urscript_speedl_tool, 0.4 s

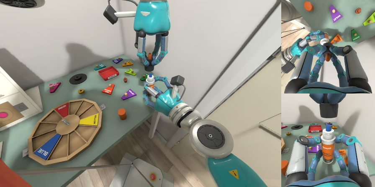R 36 237 242, -49 12 86, 67 69 28, 37, tips 0 -25 122, 25 0 122, 0 25 122, -26 0 122. L 27 143 257, 1 100 -1, -79 1 62, 15, tips 0 14 122, 14 0 123, 0 -14 122, -14 0 122. Base. Head 23 49. Camera 1109, 0 75 66, 100 0 0

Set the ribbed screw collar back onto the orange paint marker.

speedl(in_tool([0.000, 0.000, 0.000, 0.00, 0.00, 0.00]), a=5) # right
rq_move(211) # right
set_thumb([0.000, 0.000, 0.000]) # right
set_index([0.002, 0.000, 0.002]) # right
set_middle([0.000, 0.000, 0.000]) # right
set_ring([0.000, 0.000, 0.000]) # right
speedl(in_tool([0.011, -0.020, 0.036, 0.00, 0.01, 0.04]), a=5) # left
rq_move(255) # left
set_thumb([0.000, 0.008, 0.008]) # left
set_index([0.017, 0.000, 0.012]) # left
set_middle([0.000, -0.015, 0.012]) # left
set_ring([-0.017, 0.000, 0.012]) # left
set_base([0.000, 0.000, 0.000])
set_head([0.00, 0.00])
